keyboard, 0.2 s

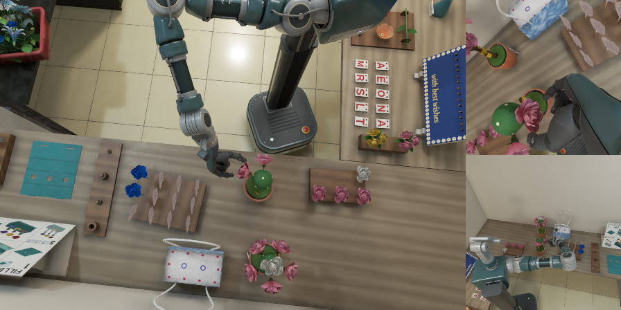R 7 968 181, 85 51 -16, -51 69 -50, 41, tips 15 8 124, 15 85 125, 6 43 74, -10 40 66, -22 39 59. Base. Camera 1238, 0 97 22, 100 0 0

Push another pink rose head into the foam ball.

> a3 r2 w2
